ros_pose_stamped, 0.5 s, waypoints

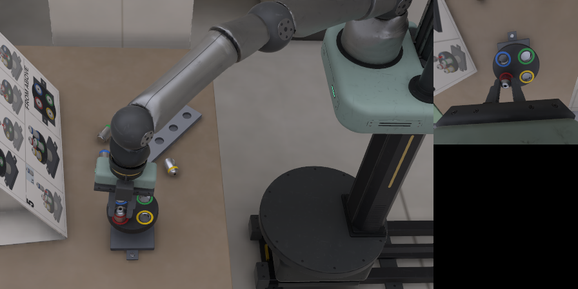R 637 475 101, 10 9 -99, -99 6 -9, 23. Camera 614 1301 1273, -11 -64 -76, -99 7 9
pose: {position: {x: 0.6375, y: 0.4753, z: 0.1012}, orientation: {x: -0.686, y: 0.725, z: -0.002, w: 0.065}}
gripper: {position: 0.0233}

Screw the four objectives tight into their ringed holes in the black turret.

pose: {position: {x: 0.6383, y: 0.4745, z: 0.1016}, orientation: {x: -0.168, y: 0.984, z: 0.031, w: 0.055}}
gripper: {position: 0.0168}
